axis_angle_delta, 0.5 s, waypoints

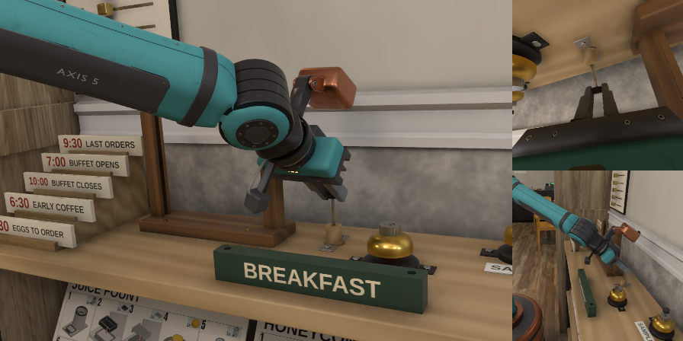R 753 -183 939, 76 10 -64, -13 99 0, 16. Camera 151 -645 1129, 68 70 -20, 71 -71 -7

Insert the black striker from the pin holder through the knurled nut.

position: -1.0 -4.0 5.8; rotation: 0.04 -0.03 -1.00 12.0; gripper: 0.0
